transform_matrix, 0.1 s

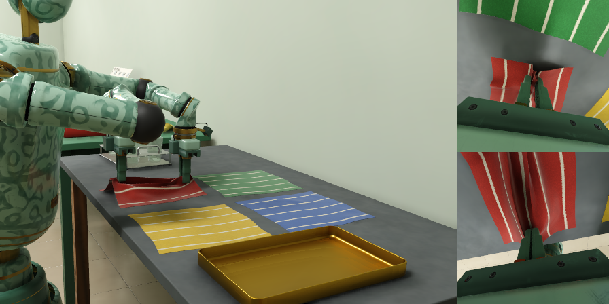R 307 124 58, 0 0 -100, 42 -91 0, 2. L 479 202 36, 0 0 -100, 43 -90 0, 10. Base. Camera 510 -1207 400, 7 98 -20, 100 -6 3
right matrix: 0.906 0.423 -0.003 0.307 0.423 -0.906 -0.001 0.124 -0.003 0.000 -1.000 0.058; gripper: 0.002
left matrix: 0.903 0.430 0.000 0.479 0.430 -0.903 0.005 0.202 0.002 -0.004 -1.000 0.036; gripper: 0.010
base: 0.000 0.000 0.000

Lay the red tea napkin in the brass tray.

right matrix: 0.906 0.423 -0.004 0.306 0.423 -0.906 -0.002 0.124 -0.005 0.000 -1.000 0.079; gripper: 0.003
left matrix: 0.903 0.430 0.000 0.480 0.430 -0.903 0.006 0.202 0.003 -0.005 -1.000 0.055; gripper: 0.008
